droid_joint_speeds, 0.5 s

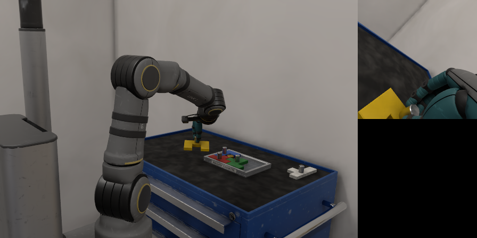R joints -28 2 -18 112 60 43 -85, 470 194 95, 14 22 -96, 53 80 26, 8, tips 13 28 104, 19 50 105, 6 48 105. Torso joints 523. Base. Camera -323 -623 437, 64 73 -24, 76 -65 3

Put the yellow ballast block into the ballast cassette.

[-0.02, 0.24, -0.11, -0.36, -0.49, -0.25, 0.91, 1.00, 0.000, 0.000, 0.000, 0.000, 0.000, 0.000, 0.000, 0.000, 0.000, 0.000, 0.000, 0.000, 0.000]
